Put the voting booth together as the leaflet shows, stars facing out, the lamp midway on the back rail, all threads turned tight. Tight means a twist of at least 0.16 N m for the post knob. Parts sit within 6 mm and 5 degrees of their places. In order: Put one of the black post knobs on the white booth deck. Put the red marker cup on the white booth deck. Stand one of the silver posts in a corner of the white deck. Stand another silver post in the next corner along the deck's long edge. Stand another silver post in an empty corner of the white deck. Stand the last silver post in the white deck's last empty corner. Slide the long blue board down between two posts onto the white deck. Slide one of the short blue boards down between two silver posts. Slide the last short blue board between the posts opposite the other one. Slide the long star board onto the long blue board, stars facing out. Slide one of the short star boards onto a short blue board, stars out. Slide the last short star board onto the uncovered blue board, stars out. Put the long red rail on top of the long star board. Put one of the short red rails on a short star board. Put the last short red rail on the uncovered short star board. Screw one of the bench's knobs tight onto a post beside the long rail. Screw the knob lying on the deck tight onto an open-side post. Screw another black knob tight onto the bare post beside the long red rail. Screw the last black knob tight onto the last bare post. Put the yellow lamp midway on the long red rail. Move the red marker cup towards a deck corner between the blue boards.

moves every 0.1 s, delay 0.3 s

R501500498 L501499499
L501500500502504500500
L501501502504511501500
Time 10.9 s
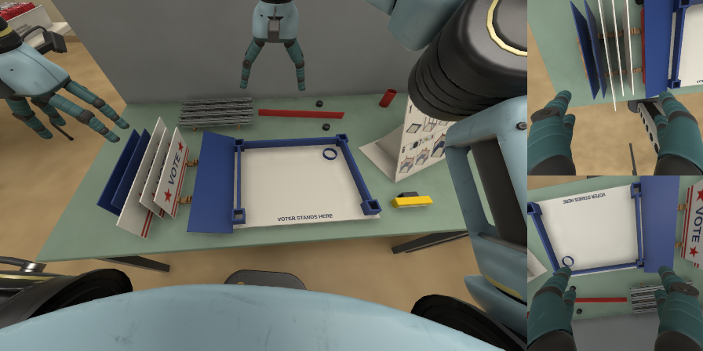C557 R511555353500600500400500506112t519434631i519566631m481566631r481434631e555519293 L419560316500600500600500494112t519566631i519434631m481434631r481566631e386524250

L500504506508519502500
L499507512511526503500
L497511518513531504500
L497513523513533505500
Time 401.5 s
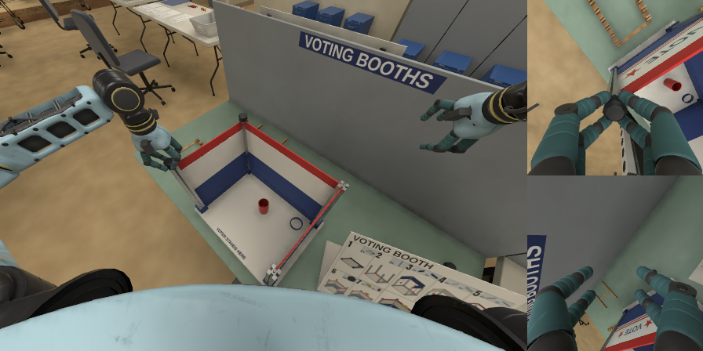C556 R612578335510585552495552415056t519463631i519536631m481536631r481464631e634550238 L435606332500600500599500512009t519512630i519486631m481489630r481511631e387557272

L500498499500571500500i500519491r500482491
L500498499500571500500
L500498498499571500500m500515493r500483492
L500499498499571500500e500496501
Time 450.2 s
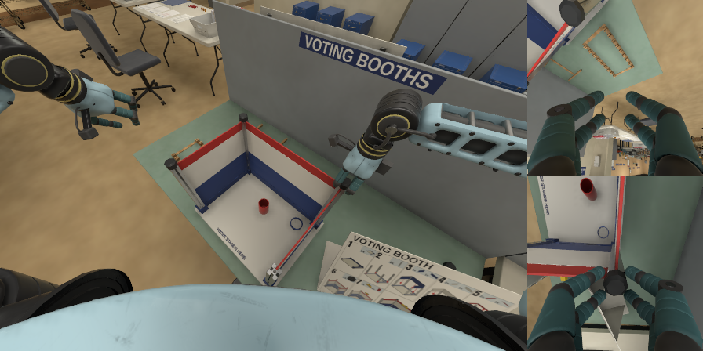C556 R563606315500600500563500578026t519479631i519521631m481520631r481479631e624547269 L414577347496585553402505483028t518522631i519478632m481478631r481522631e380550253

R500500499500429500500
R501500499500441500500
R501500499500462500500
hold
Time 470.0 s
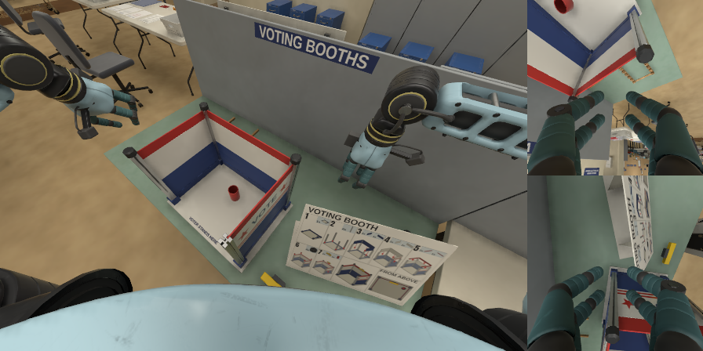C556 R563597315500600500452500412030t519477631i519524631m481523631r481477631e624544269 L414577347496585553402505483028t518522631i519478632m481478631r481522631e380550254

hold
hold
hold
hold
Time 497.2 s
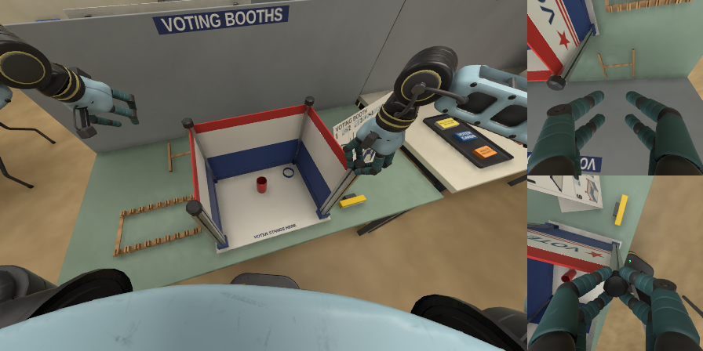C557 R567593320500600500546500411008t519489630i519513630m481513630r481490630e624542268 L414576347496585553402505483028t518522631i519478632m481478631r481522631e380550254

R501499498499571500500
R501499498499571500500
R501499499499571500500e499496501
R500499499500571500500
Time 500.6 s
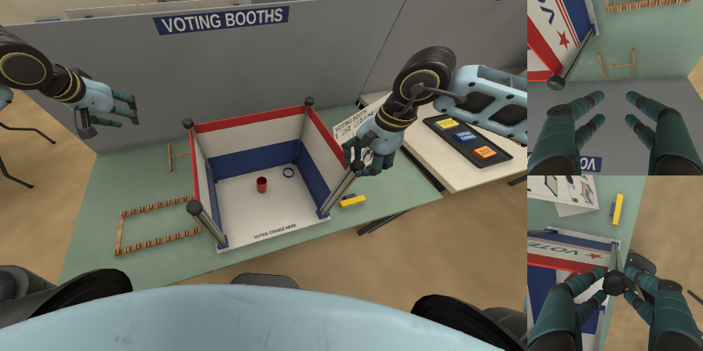C556 R567593320500600499556499417024t519480630i519520631m481520631r481480631e624542269 L414576347496585553402505483028t518522631i519478632m481478631r481522631e380550254

R501500499500429500500e500499500
R501499499500429500500
R501499499501430500500
R500499498500430501500
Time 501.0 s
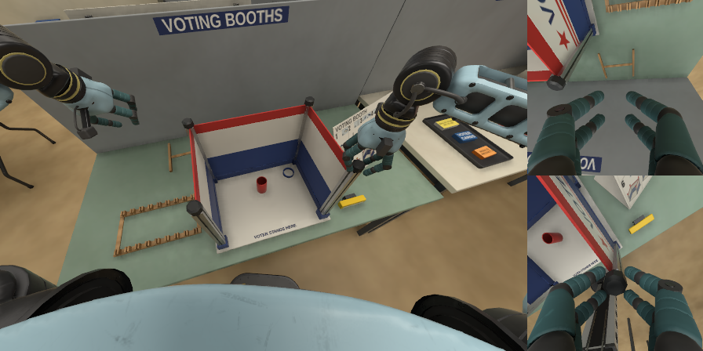C556 R567593321500600500596500472024t519480630i519520631m481520631r481480631e624543269 L414576347496585553402505483028t518522631i519478632m481478631r481522631e380550254

R500500498500430501500
R500500499500429501500
R501500499500429500500e500502501
R501500499500429500500
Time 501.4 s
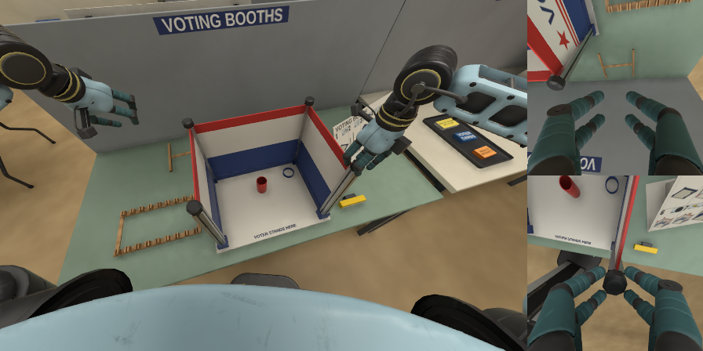C556 R567592320500600500583500556024t519480630i519520631m481520631r481480631e624543269 L414576347496585553402505483028t518522631i519478632m481478631r481522631e380550254

R501499499500429500500
R500499499500429500500
R500499499500433500500e499499501
R500500499500451500500
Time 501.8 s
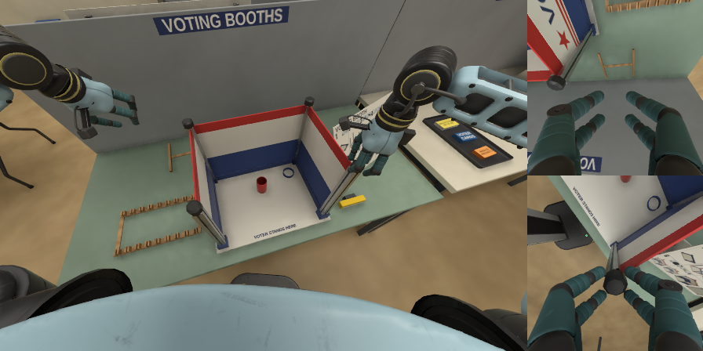C556 R568593320500600500519500598024t519480630i519520631m481520631r481480631e624544269 L414576347496585553402505483028t518522631i519478632m481478631r481522631e380551254

hold
hold
hold
hold
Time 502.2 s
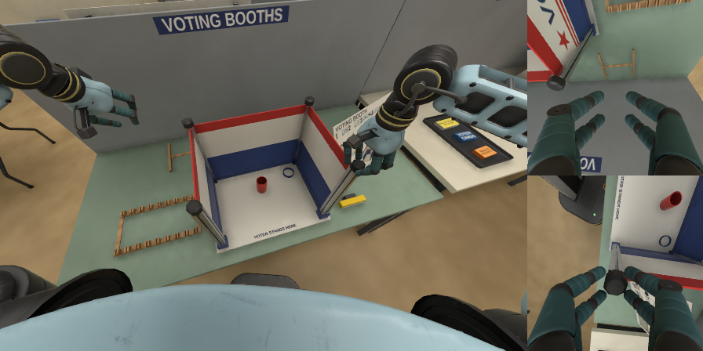C556 R567592321500600500453500588024t519480630i519520631m481520631r481480631e624544269 L414576347496585553402505483028t518522631i519478632m481478631r481522631e380550254

hold
Rt500504500i500496500m500496500r500504500
hold
R501499499500501500500
Rt499504500i500496500m500496500r500504500
R501499499500502500500i500496501m500496501r500504501
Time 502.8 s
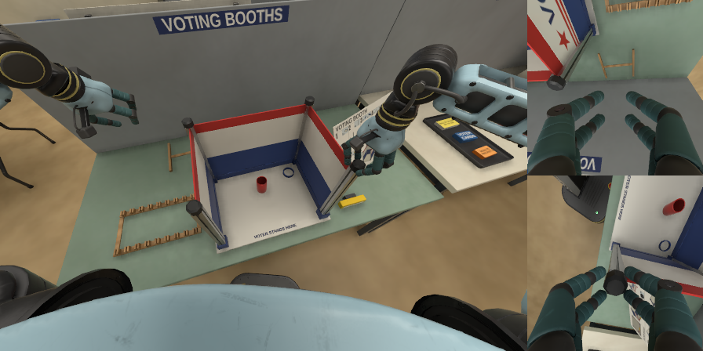C556 R567592321500600500449500586021t519482630i519519631m481519631r481481631e624544269 L414576347496585553402505483028t518522631i519478632m481478631r481522631e380550254

Rt500504500i500496500
R500500498500502500500t500499500i500499500m500499500r500501500
R500500498500505500500t500504498i500492496m500492496r500507496
R500500499500521500500t500509496i500485493m500485493r500515493
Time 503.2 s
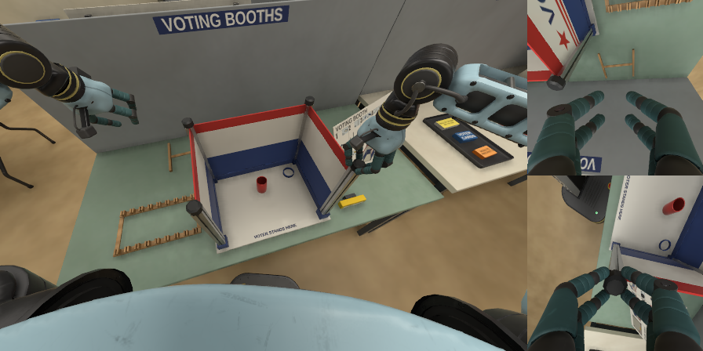C556 R568592321500600499450501587014t518485631i519515631m481515631r481485631e624544269 L414576347496585553402505483028t518522631i519478632m481478631r481522631e380550254

R501500499500540500500t500512495i500482491m500481491r500518491
R501500499500557500500m500483492
R500499498501565500500i500484493r500516493
R500499498501569500500
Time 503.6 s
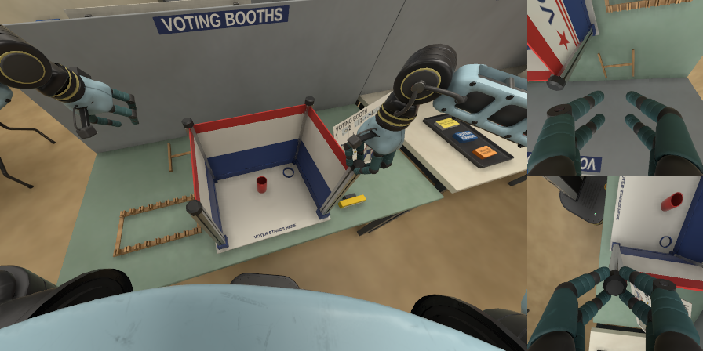C556 R567592320500600499461501592010t519487630i519513630m481513630r481487630e624544269 L414576347496585553402505483028t518522631i519478632m481478631r481522631e380550254

R500499499501570500500e500495499
R501499499500571500500
R500499499500571500500
R500499499500571500500
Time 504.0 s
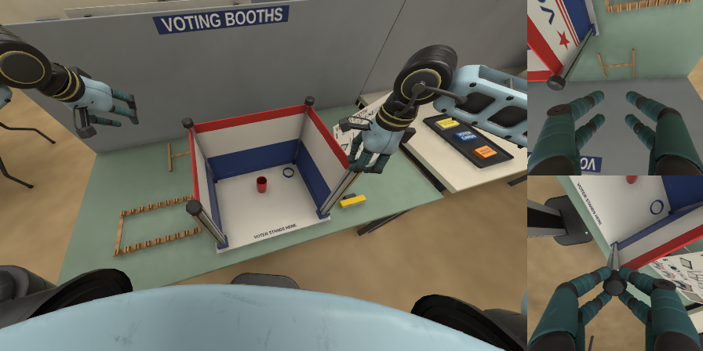C556 R567592320500600500530500595008t519488630i519512630m481512630r481488630e624544269 L414576347496585553402505483028t518522631i519478632m481478631r481522631e380550254

R500499499500571500500
R501499499500571500500
R501499498500571500500e499495500
R501499498500571499500
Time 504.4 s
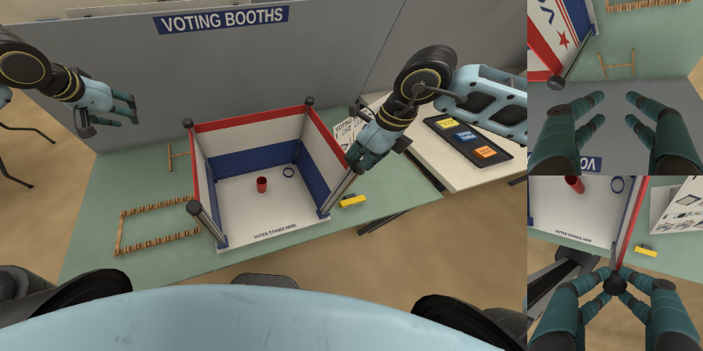C556 R567592321500600499589500546008t519488630i519512630m481512630r481488630e624543269 L414576347496585553402505483028t518522631i519478632m481478631r481522631e380550254

R500499498500571499500
R500499499500571499500
R500499499500570500500
R500499499500570500500
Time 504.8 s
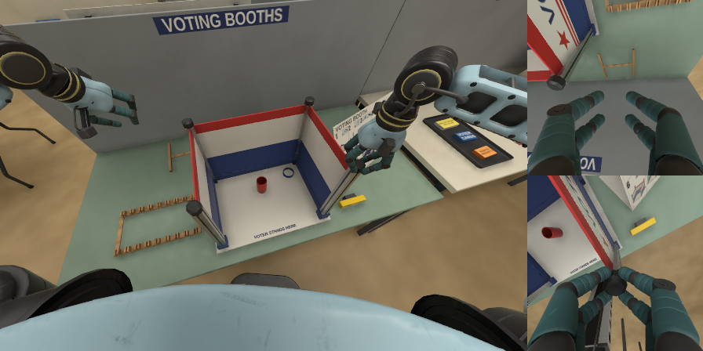C557 R568593320500600500598500479008t519488630i519512630m481512630r481488630e624542269 L414576347496585553402505483028t518522631i519478632m481478631r481522631e380550254

R500499499500571500500e499495500
R500499499500571500500
R500499499500571499500
R501499498500571500500
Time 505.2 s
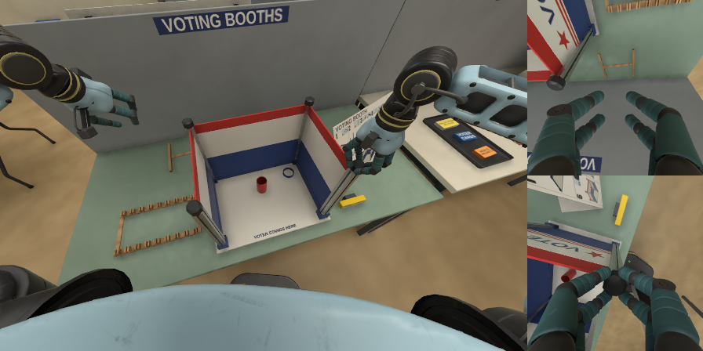C557 R567593320500600500547500412008t519488630i519512630m481512630r481488630e624542269 L414576347496585553402505483028t518522631i519478632m481478631r481522631e380550254

R501499498500571500500
R501499498500571500500
R500499499499571500500e498496502
R500499499499570500500
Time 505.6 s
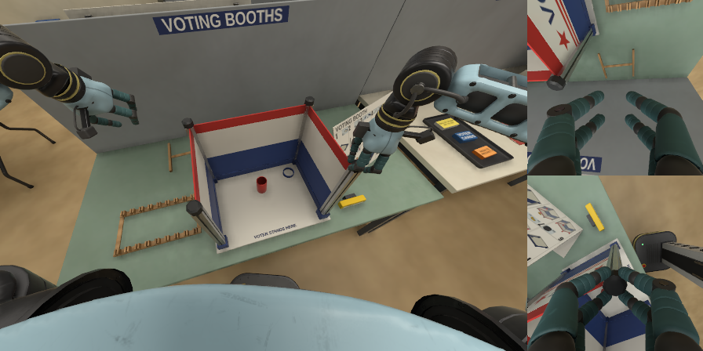C557 R567593320500600500470500405008t519488630i519512630m481512630r481488630e624541268 L414576347496585553402505483028t518522631i519478632m481478631r481522631e380550254

R500500499499570500500
R500499499500571500500
R501499499500567500500e499496500
R501499499500549500500
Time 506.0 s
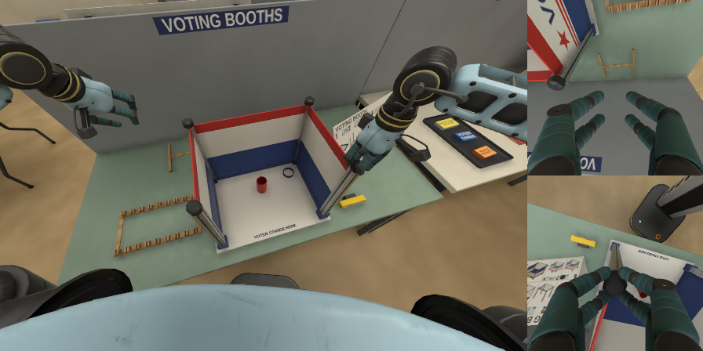C556 R567593320500600500411500454008t519488630i519512630m481512630r481488630e624540268 L414576347496585553402505483028t518522631i519478632m481478631r481522631e380550254

R501499499500528500500
hold
hold
hold
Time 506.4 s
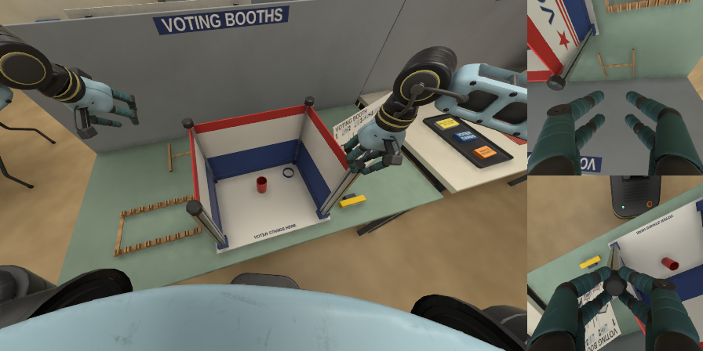C556 R567593320500600500401500515008t519488630i519512630m481512630r481488630e624539268 L414576347496585553402505483028t518522631i519478632m481478631r481522631e380550254

hold
R500499498t500505498i500492497m500492497r500508497
Rt500499500i500499500m500499500r500501500
Rt500498500i500502500m500502500r500498500
R500500498500496500500t500496500i500504500m500504500r500496500
R500500499500478500500
R500500499501457500500
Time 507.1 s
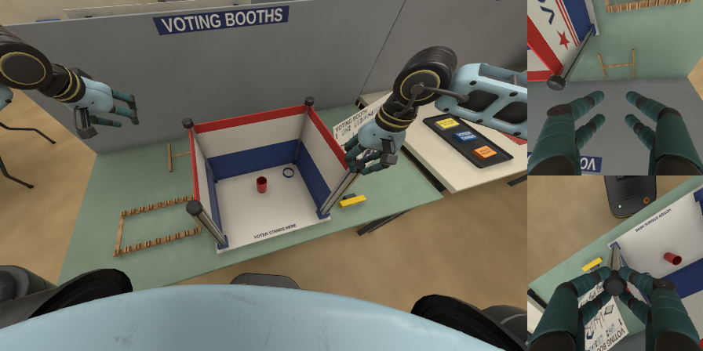C556 R567593321500600500403500524009t519487630i519513630m481512630r481487630e624539268 L414576347496585553402505483028t518522631i519478632m481478631r481522631e380550254

R500500499501441500500r500498500
R500500499500433500500t500499500i500502500m500502500
R501500498500431500500e500500500
R501499499500430500500t500499500i500502500m500502500r500498500
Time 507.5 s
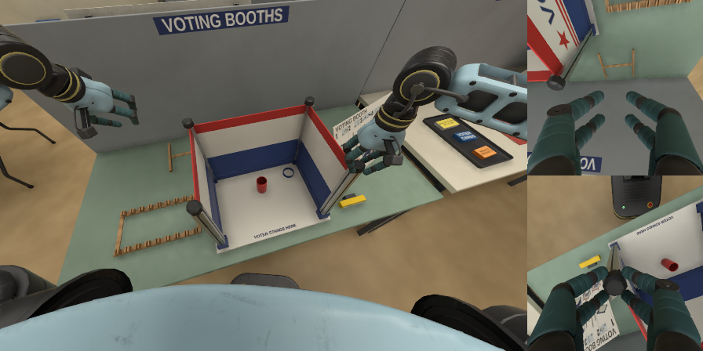C556 R567593320500600500400500506017t519483630i519517630m481516630r481483630e624539268 L414576347496585553402505483028t518522631i519478632m481478631r481522631e380550254

R501499499500429500500t500498501m500502501r500498501
R500499499500429500500i500502501r500498501
R500500499500429500500t499498501m500502501
R500500498500429500500m500501500r500499500
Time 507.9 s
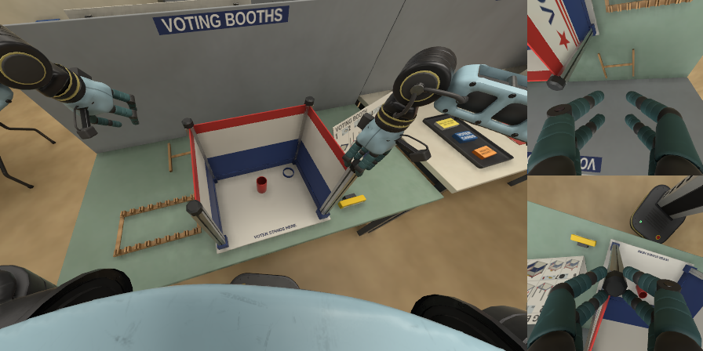C556 R567593320500600500417500444019t519482630i519518630m481518630r481482630e624540268 L414576347496585553402505483028t518522631i519478632m481478631r481522631e380551254

R501500498501429500500i500501500m500501500e500501500
R501499498501429500500
R501500499501430500500
R500500499500430500500
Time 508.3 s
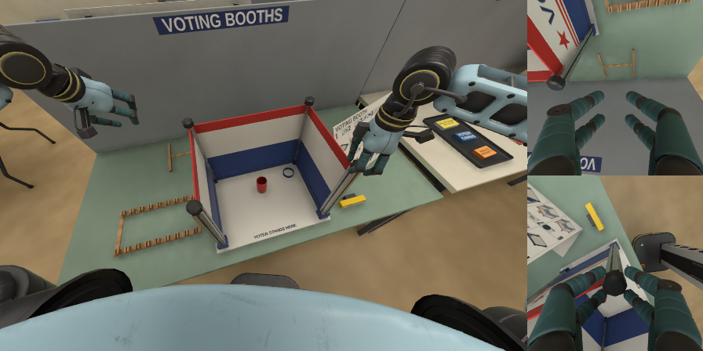C556 R567593320500600499491499400024t519480631i519520631m481520631r481480631e624541269 L414576347496585553402505483028t518522631i519478632m481478631r481522631e380550254

R500500499500430500500
R500499499500429500500e500502501
R501499499500429500500
R501500499500429500500
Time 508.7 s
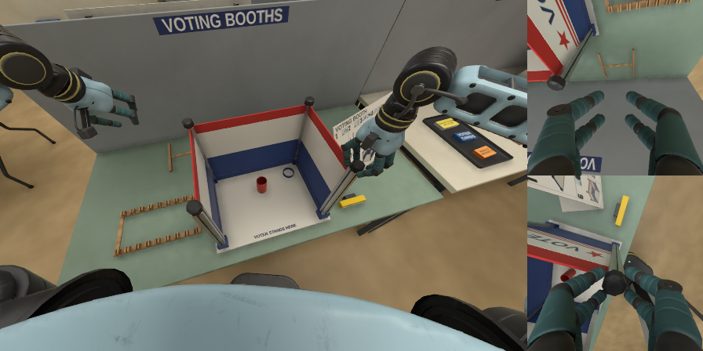C556 R567593320500600500564500423024t518480631i519521631m481520631r481480631e624542269 L414576347496585553402505483028t518522631i519478632m481478631r481522631e380550254

R501500499500429500500
R500500499500429500500e500499500
R500500499500430500500
R500500498500430500500
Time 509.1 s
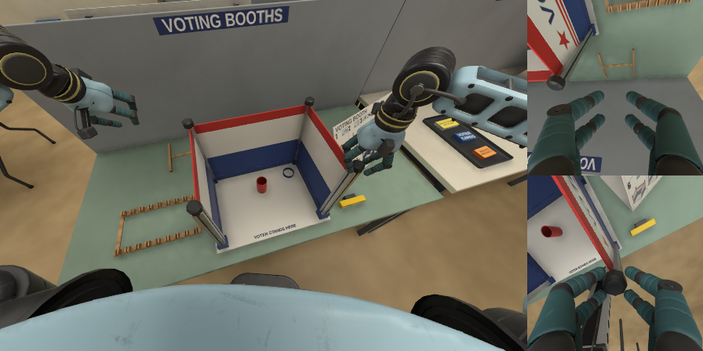C556 R567593320500600500600500491024t518480631i519521631m481520631r481480631e624543269 L414576347496585553402505483028t518522631i519478632m481478631r481522631e380550254

R500499498500430501500
R501499499500429501500
R501499499500429500500
R501500499500429500500e499502502
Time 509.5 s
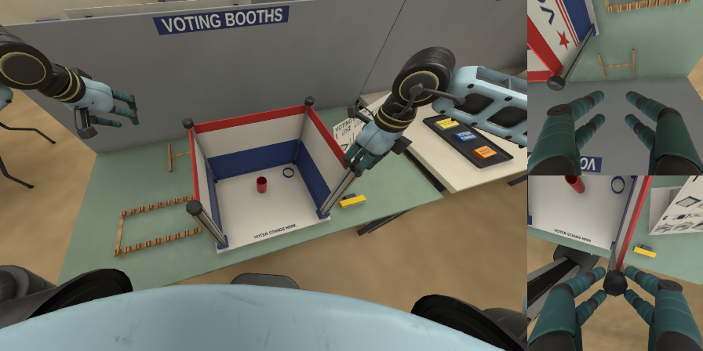C556 R567593321500600500583500556024t518480631i519521631m481520631r481480631e624543269 L414576347496585553402505483028t518522631i519478632m481478631r481522631e380550254

R500500499500429500500
R500500499500433500500
R500500499500451500500
hold
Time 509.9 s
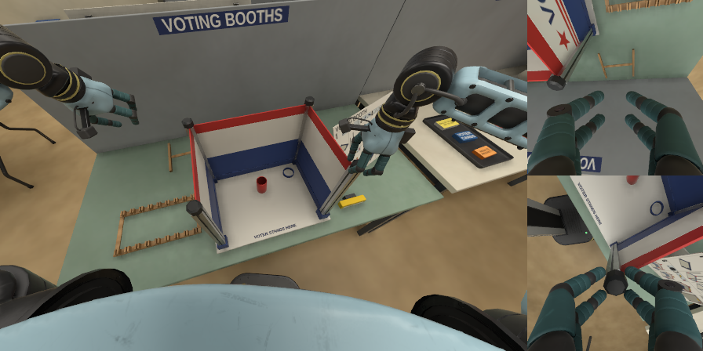C556 R567593320500600500509500600024t518480631i519521631m481520631r481480631e624544269 L414576347496585553402505483028t518522631i519478632m481478631r481522631e380550254

hold
R501499499500497500500
hold
hold
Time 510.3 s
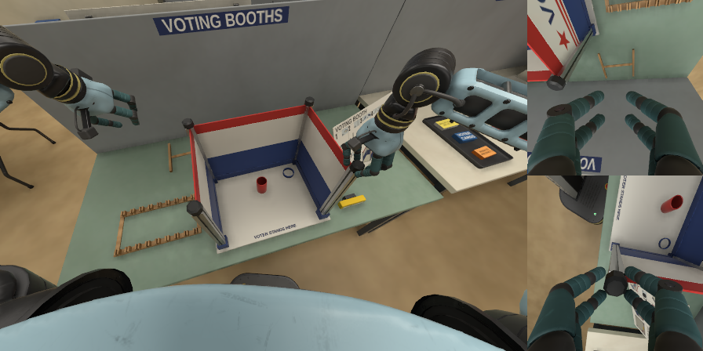C556 R567593320500600500451500587024t518480631i519521631m481520631r481480631e624545269 L414577347496585553402505483028t518522631i519478632m481478631r481522631e380550254

hold
R500500499500501500500t500504500i500495500m500495500r500504500
hold
Rt500504500m500495500r500504500
R501500498500501500500t500504500i500495500m500495500r500504500
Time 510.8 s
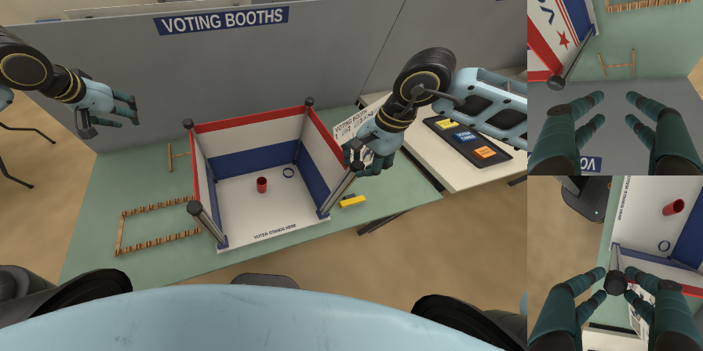C556 R567593320500600500448500586024t518480631i519521631m481520631r481480631e624545269 L414577347496585553402505483028t518522631i519478632m481478631r481522631e380550254

R501500498500502500500t500504500i500495500m500495500r500504500
Rt500502500i500495500m500499500r500504500
R501500499500502500500t500502499i500497499m500495498r500503499
R501500499500505500500t500507497i500490496m500488495r500510496
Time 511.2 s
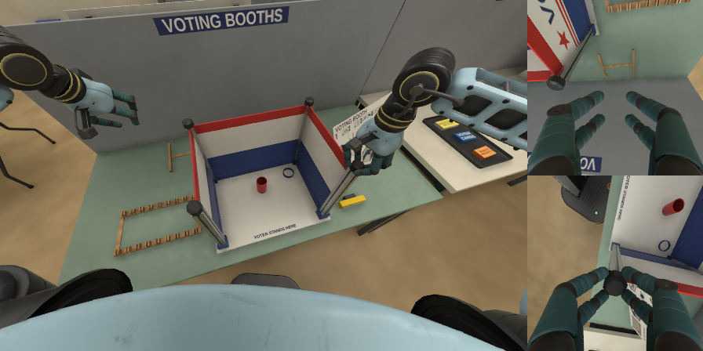C556 R567593321500600500449500586015t518484631i519516631m481516631r481484631e624545269 L414577347496585553402505483028t518522631i519478632m481478631r481522631e380550254

R501500499500521500500t500511495i500483492m500481491r500517492
R500500499500541500500t500512495i500482491m500480491r500518492e499495500
R500499499500558500500r500517492
R500498499501567500500m500483492
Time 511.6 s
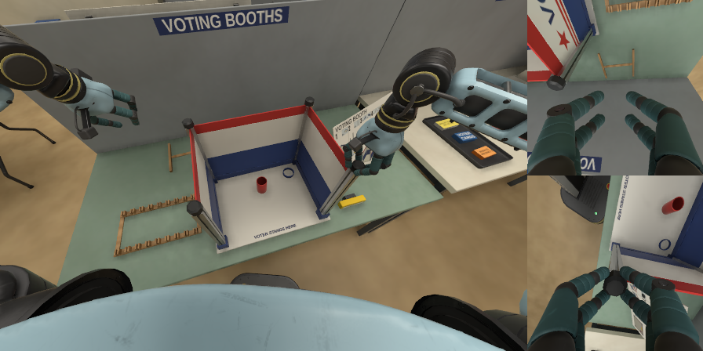C556 R567593320500600500452500588012t518486631i519513631m481514631r481486631e624545269 L414577347496585553402505483028t518522631i519478632m481478631r481522631e380550254

R500498499501571500500
R500499499500572500500
R500499498500572500500
R500499498500572500500e500497500
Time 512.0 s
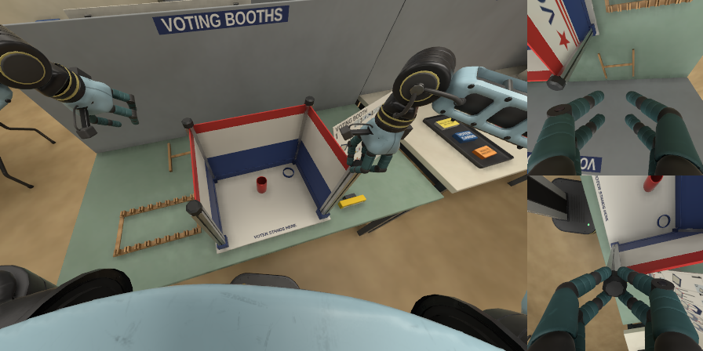C557 R567593320500600500493500600007t519488630i519511630m481511630r481487630e624544269 L414576347496585553402505483028t518522631i519478632m481478631r481522631e380551254

R500499498500573500500
R501499499501573500500
R501499499500573500500
R501499499500572500500e499495500
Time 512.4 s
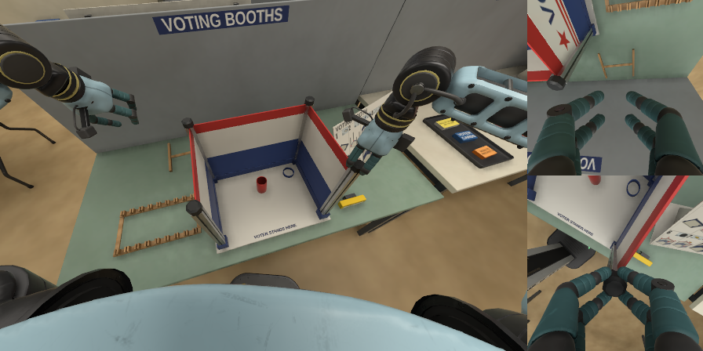C557 R567593320500600500566500575007t519488630i519511630m481511630r481488630e624544269 L414576347496585553402505483028t518522631i519478632m481478631r481522631e380550254

R500499499500572500500
R500499498500570500500
R500499498500561500500
R500499499500551500500
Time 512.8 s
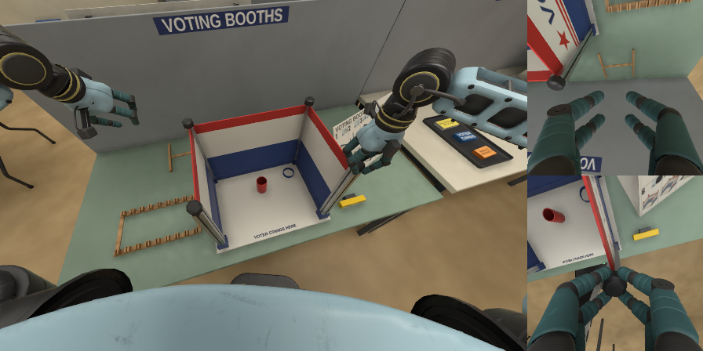C556 R567593320500600500600500494007t519488630i519511630m481511630r481488630e624543269 L414576347496585553402505483028t518522631i519478632m481478631r481522631e380550254

R500499499500542500500
R500499499500538500500
R500499499500536500500
R501499499500536499500e500497500
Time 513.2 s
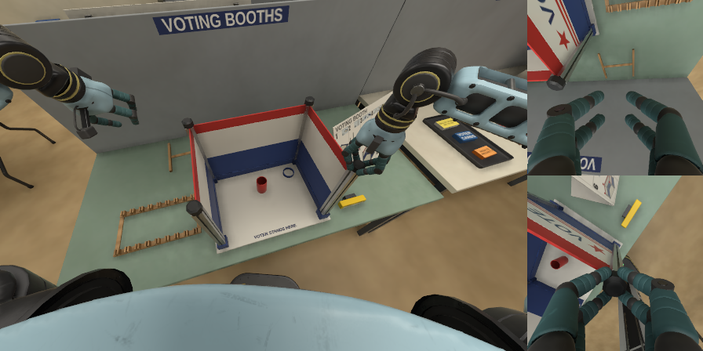C557 R567593320500600500576500436007t519488630i519511630m481511630r481488630e624542268 L414576347496585553402505483028t518522631i519478632m481478631r481522631e380550254

R501499499500536499500
R500499499500536500500
R500499498500536500500
R500499498500536500500
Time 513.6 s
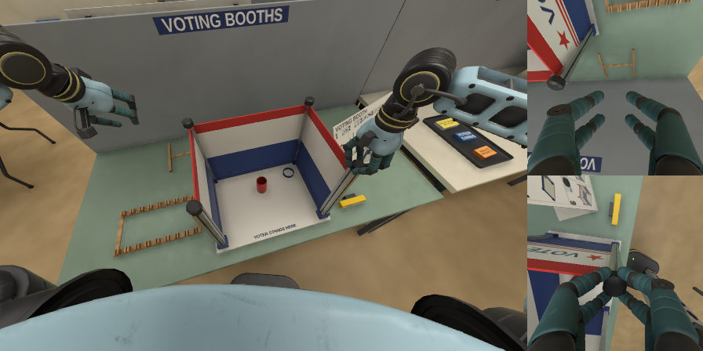C556 R567593320499600500542500409007t519488630i519511630m481511630r481488630e624542269 L414576347496585553402505483028t518522631i519478632m481478631r481522631e380550254

R501499498500536500500
R501499499500536500500
R501499499500536500500e499495500
R500499499500536500500
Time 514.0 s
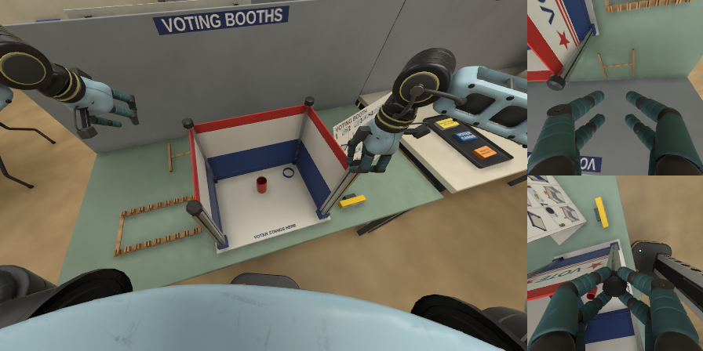C556 R567593320500600500499500400007t519488630i519511630m481512630r481488630e624542268 L414576347496585553402505483028t518522631i519478632m481478631r481522631e380550254

R500499499500536500500
R500499499500535500500
R501499499500529500500
R500500499500498500500
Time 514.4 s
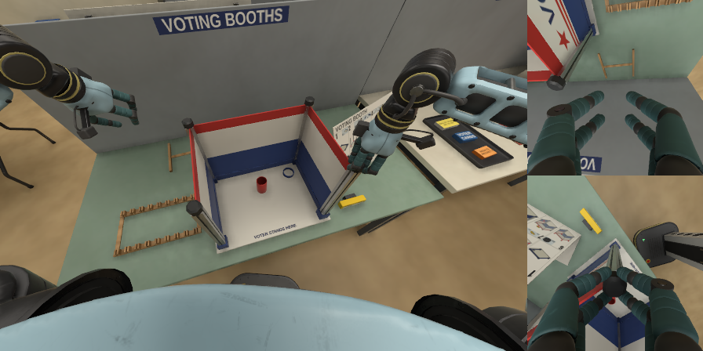C557 R567593320500600500460500408005t519488630i519510629m481512630r481489630e624541268 L414576347496585553402505483028t518522631i519478632m481478631r481522631e380550254

Rt500510496m500482492
hold
hold
R501499499
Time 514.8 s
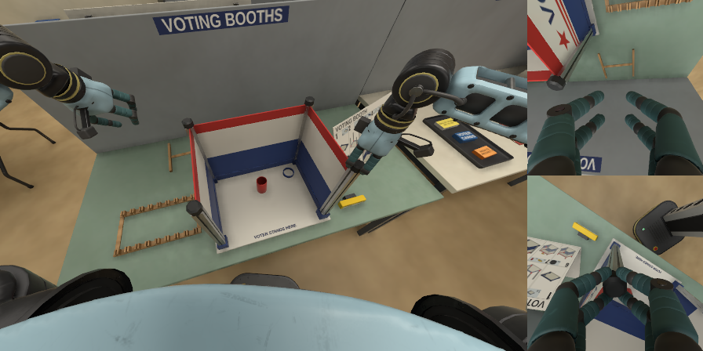C557 R567593320500600500436500423005t519488630i519509629m481511630r481490629e624541268 L414576347496585553402505483028t518522631i519478632m481478631r481522631e380550254

hold
R501499498500505500500
R501499498500512500500
R500499498500513500500
